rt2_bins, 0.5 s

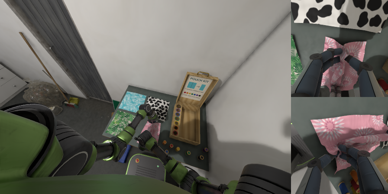R 289 49 37, 39 -10 -92, 88 -24 40, 0, tips 0 -9 145, 12 6 145, -12 6 145. L 468 30 56, 0 0 -100, -9 -100 0, 0, tips 0 12 146, 12 -1 142, -12 -1 142. Base. Camera 103 16 974, 56 12 -82, 22 -98 0

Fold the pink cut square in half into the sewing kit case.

0 126 126 153 128 129 124 255 128 128 128 128 128 128 128 128 128 128 128 140 128 128 128 255 128 128 128 128 128 128 128 128 128 128 128 128
